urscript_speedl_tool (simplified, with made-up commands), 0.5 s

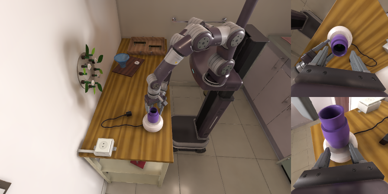R 58 820 589, -29 58 -76, -93 0 36, 60. L 38 713 542, 1 100 1, -89 1 -46, 70. Base. Camera 897, -1 75 66, 100 1 0

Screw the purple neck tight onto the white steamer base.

right: speedl(in_tool([-0.015, -0.002, 0.011, 0.00, 0.00, 0.00]), a=5)
right: rq_move(93)
left: speedl(in_tool([-0.001, -0.003, 0.022, 0.00, -0.01, -2.04]), a=5)
left: rq_move(65)
set_base([0.000, 0.000, 0.000])
